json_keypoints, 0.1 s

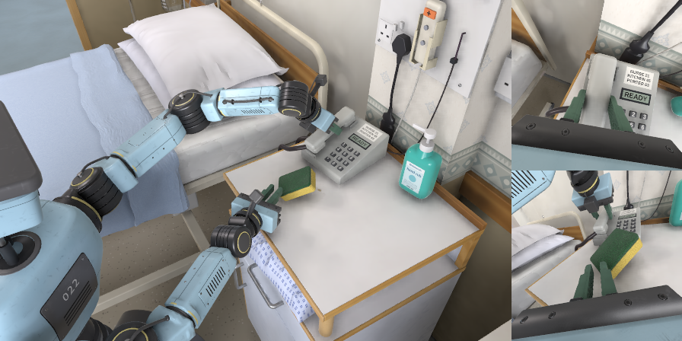R 419 406 36, 20 97 -17, 98 -20 0, 14. L 518 644 82, 39 54 -74, 82 -57 1, 40. Camera 643 -300 812, -26 68 -69, 95 30 -6
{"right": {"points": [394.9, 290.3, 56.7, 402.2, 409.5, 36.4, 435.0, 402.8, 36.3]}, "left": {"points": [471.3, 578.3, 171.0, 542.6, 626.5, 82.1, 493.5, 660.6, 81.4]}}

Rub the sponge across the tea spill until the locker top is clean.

{"right": {"points": [400.2, 289.0, 55.9, 407.4, 408.2, 35.4, 440.2, 401.5, 35.3]}, "left": {"points": [471.3, 578.8, 170.2, 540.4, 628.4, 81.3, 496.1, 659.2, 80.5]}}
